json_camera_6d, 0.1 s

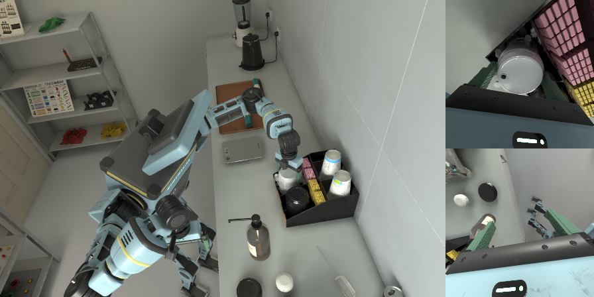R -106 316 941, 14 71 69, -99 15 4, 109. L 296 115 1343, 15 71 69, 70 42 -58, 91. Base. Camera 1165, -15 -71 -69
{"right": {"position": [-0.106, 0.316, 0.941], "rotation": [0.073, 0.691, -0.719, -0.988, 0.149, 0.043], "gripper": 0.109}, "left": {"position": [0.296, 0.115, 1.343], "rotation": [0.698, -0.566, 0.438, 0.701, 0.416, -0.580], "gripper": 0.091}, "base": [0.000, 0.000, 0.000]}

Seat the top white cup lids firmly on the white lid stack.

{"right": {"position": [-0.106, 0.316, 0.941], "rotation": [0.073, 0.691, -0.719, -0.988, 0.149, 0.043], "gripper": 0.109}, "left": {"position": [0.296, 0.115, 1.344], "rotation": [0.698, -0.566, 0.438, 0.701, 0.415, -0.580], "gripper": 0.095}, "base": [0.000, 0.000, 0.000]}
